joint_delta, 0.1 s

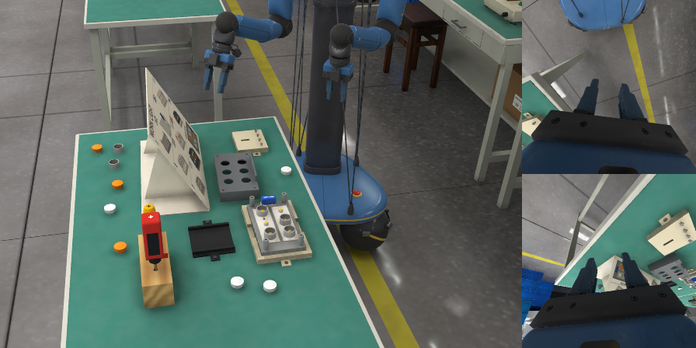R joints 35 -6 120 4 -90 -9, 412 -430 126, 38 -18 -91, 43 90 0, 46. L joints -36 4 107 0 -111 18, 381 -6 94, 0 0 -100, 32 95 0, 38. Torso joints 733. Base. Camera 2368 -183 1089, -83 -3 -56, -5 100 1

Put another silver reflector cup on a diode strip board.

B477461532
